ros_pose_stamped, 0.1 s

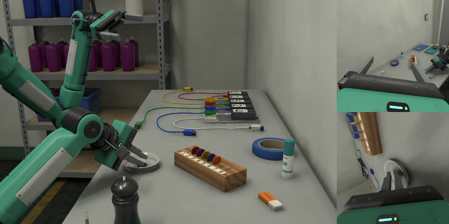R 601 52 25, 49 59 -64, -40 -50 -77, 10. L 521 365 344, 86 -51 -9, -49 -75 -44, 110. Camera 781 -824 413, -11 95 -28, 99 11 -3
right_pose: {position: {x: 0.6013, y: 0.0517, z: 0.0250}, orientation: {x: -0.854, y: 0.304, z: -0.143, w: 0.398}}
right_gripper: {position: 0.0100}
left_pose: {position: {x: 0.5207, y: 0.3647, z: 0.3444}, orientation: {x: 0.651, y: -0.350, z: 0.673, w: 0.027}}
left_gripper: {position: 0.1100}

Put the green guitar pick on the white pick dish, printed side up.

right_pose: {position: {x: 0.6012, y: 0.0518, z: 0.0251}, orientation: {x: -0.854, y: 0.304, z: -0.143, w: 0.398}}
right_gripper: {position: 0.0137}
left_pose: {position: {x: 0.5208, y: 0.3648, z: 0.3444}, orientation: {x: 0.650, y: -0.350, z: 0.673, w: 0.027}}
